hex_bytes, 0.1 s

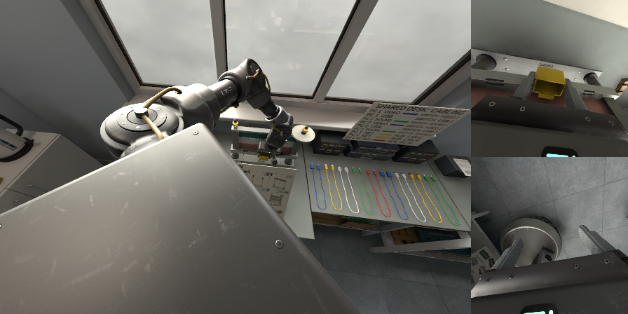R 239 957 -394, 0 100 0, -17 -1 -99, 110. L 164 739 495, -8 98 20, -99 -10 12, 54. Base. Head 55 57. Camera 1611, 0 83 55, 100 0 0

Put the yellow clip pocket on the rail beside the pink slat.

8008008008008008000007EC80C8208008008008EE800800800800800
